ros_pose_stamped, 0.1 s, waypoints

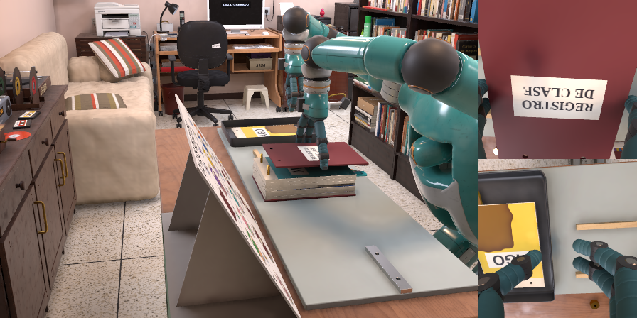R 394 -311 140, -1 0 -100, 10 100 0, 35, tips 0 -27 146, 12 26 146, -12 26 147. L 458 -21 96, 0 -1 -100, 12 99 -1, 126, tips 0 85 140, 12 -83 142, -12 -83 141. Base. Camera 932 1011 488, -26 -90 -34, -96 27 0
right_pose: {position: {x: 0.3938, y: -0.3112, z: 0.1401}, orientation: {x: -0.049, y: -0.999, z: 0.002, w: 0.004}}
right_gripper: {position: 0.0351}
right_thumb: {thumb_x: 0.0000, thumb_y: -0.0267, thumb_z: 0.1456}
right_index: {index_x: 0.0115, index_y: 0.0255, index_z: 0.1461}
right_middle: {middle_x: -0.0115, middle_y: 0.0256, middle_z: 0.1465}
left_pose: {position: {x: 0.4577, y: -0.0210, z: 0.0960}, orientation: {x: -0.059, y: -0.998, z: 0.005, w: 0.000}}
left_gripper: {position: 0.1261}
left_thumb: {thumb_x: 0.0000, thumb_y: 0.0848, thumb_z: 0.1398}
left_index: {index_x: 0.0115, index_y: -0.0828, index_z: 0.1415}
left_middle: {middle_x: -0.0115, middle_y: -0.0829, middle_z: 0.1414}
base: {forward: 0.0000, left: 0.0000, turn_left: 0.000}

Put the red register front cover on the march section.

right_pose: {position: {x: 0.3939, y: -0.3110, z: 0.1398}, orientation: {x: -0.049, y: -0.999, z: 0.002, w: 0.004}}
right_thumb: {thumb_x: 0.0000, thumb_y: -0.0266, thumb_z: 0.1457}
right_index: {index_x: 0.0115, index_y: 0.0257, index_z: 0.1459}
right_middle: {middle_x: -0.0115, middle_y: 0.0253, middle_z: 0.1467}
left_pose: {position: {x: 0.4803, y: -0.0238, z: 0.0933}, orientation: {x: -0.053, y: -0.999, z: 0.004, w: 0.002}}
left_thumb: {thumb_x: 0.0000, thumb_y: 0.0776, thumb_z: 0.1427}
left_index: {index_x: 0.0115, index_y: -0.0776, index_z: 0.1437}
left_middle: {middle_x: -0.0115, middle_y: -0.0776, middle_z: 0.1437}
base: {forward: 0.0000, left: 0.0001, turn_left: 0.000}
